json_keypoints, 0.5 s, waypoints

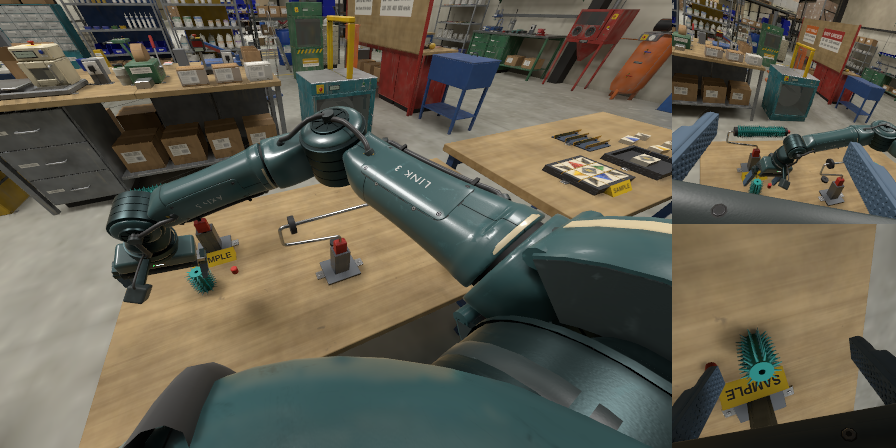R 502 136 141, 25 22 -94, 5 97 24, 110. L 206 340 564, 85 -52 -7, -51 -86 4, 110. Base. Head -29 44. Camera 101 -40 554, 63 -35 -69, -49 -87 0
{"right": {"points": [471.7, 109.3, 253.8, 499.3, 72.4, 125.3, 505.2, 198.6, 156.1]}, "left": {"points": [103.9, 402.2, 572.0, 173.0, 284.6, 566.1, 239.8, 396.1, 561.1]}, "base": [0.0, 0.0, 0.000], "head": [-0.511, 0.765]}

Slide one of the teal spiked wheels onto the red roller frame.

{"right": {"points": [499.6, 94.4, 232.1, 556.6, 38.0, 121.7, 536.9, 166.5, 122.4]}, "left": {"points": [103.9, 402.1, 571.6, 173.0, 284.5, 565.7, 239.8, 396.0, 560.8]}, "base": [-0.2, -0.1, 0.000], "head": [-0.508, 0.764]}
